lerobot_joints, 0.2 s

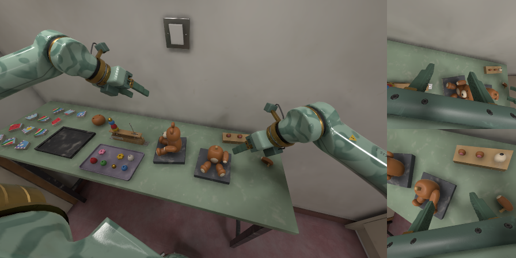R joints 79 25 -70 102 -134 90 -1, 512 3 111, 14 46 -88, 73 -65 -22, 73. L joints 118 95 -95 123 -115 73 20, 482 411 234, 62 -16 -76, 8 -96 27, 70. Torso joints 258. Base. Head 26 45. Camera 173 36 495, 64 31 -71, 44 -90 0
{"right_j1.pos": 78.7, "right_j2.pos": 25.3, "right_j3.pos": -69.6, "right_j4.pos": 102.3, "right_j5.pos": -133.8, "right_j6.pos": 89.5, "right_j7.pos": -0.8, "right_grip.pos": 66, "left_j1.pos": 118.3, "left_j2.pos": 95.1, "left_j3.pos": -94.6, "left_j4.pos": 123.3, "left_j5.pos": -115.0, "left_j6.pos": 73.3, "left_j7.pos": 20.4, "left_grip.pos": 63, "t1.pos": 258.3, "forward.pos": 0.0, "left.pos": 0.0, "turn_left.pos": 0.0, "pan.pos": 26.0, "tilt.pos": 44.9}

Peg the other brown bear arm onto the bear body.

{"right_j1.pos": 84.7, "right_j2.pos": 25.6, "right_j3.pos": -76.5, "right_j4.pos": 100.2, "right_j5.pos": -140.8, "right_j6.pos": 96.1, "right_j7.pos": 18.6, "right_grip.pos": 66, "left_j1.pos": 118.3, "left_j2.pos": 95.1, "left_j3.pos": -94.6, "left_j4.pos": 123.3, "left_j5.pos": -115.0, "left_j6.pos": 73.4, "left_j7.pos": 20.4, "left_grip.pos": 63, "t1.pos": 257.9, "forward.pos": 0.0, "left.pos": -0.1, "turn_left.pos": 0.0, "pan.pos": 25.9, "tilt.pos": 44.9}
